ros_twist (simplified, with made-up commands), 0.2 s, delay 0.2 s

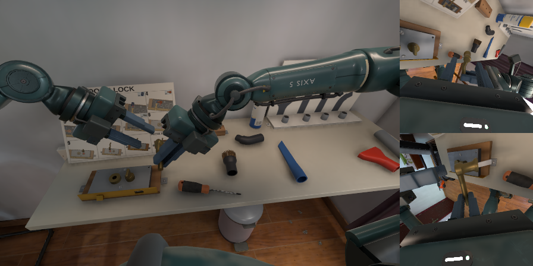R 369 0 147, 0 70 -71, 2 -71 -70, 11. L 430 37 172, 0 -70 -71, 0 -71 70, 44. Base. Head -14 41. Camera 111 -21 441, 73 -19 -66, -25 -97 0

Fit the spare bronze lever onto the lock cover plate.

right_twist: {linear: {x: 0.000, y: 0.001, z: 0.003}, angular: {x: 0.00, y: 0.00, z: 0.00}}
right_gripper: {position: 0.000}
left_twist: {linear: {x: 0.000, y: -0.002, z: 0.002}, angular: {x: 0.00, y: 0.00, z: 0.00}}
left_gripper: {position: 0.044}
cmd_vel: {linear: {x: 0.000, y: 0.000}, angular: {z: 0.00}}
head: {pan: 0.00, tilt: 0.00}
